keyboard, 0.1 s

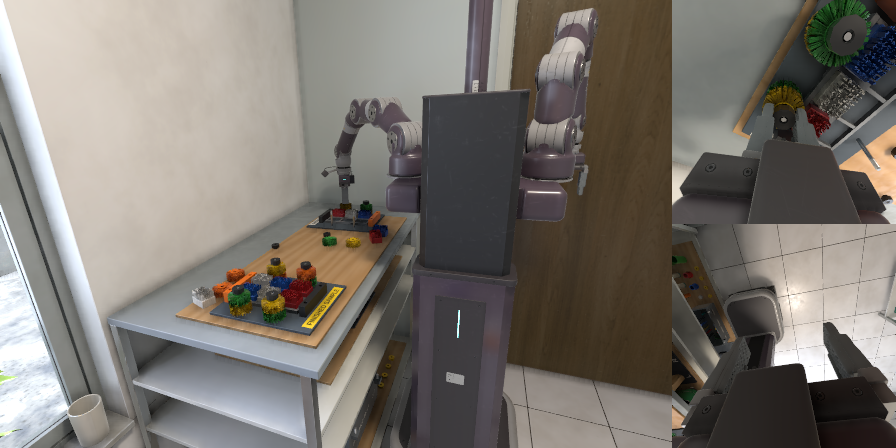R 737 303 1156, 0 100 0, 93 0 -38, 94. L 21 408 1582, 0 100 0, 0 0 -100, 27. Base. Camera 494, -2 31 95, 100 5 0

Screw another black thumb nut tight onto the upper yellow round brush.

L> e11 x27
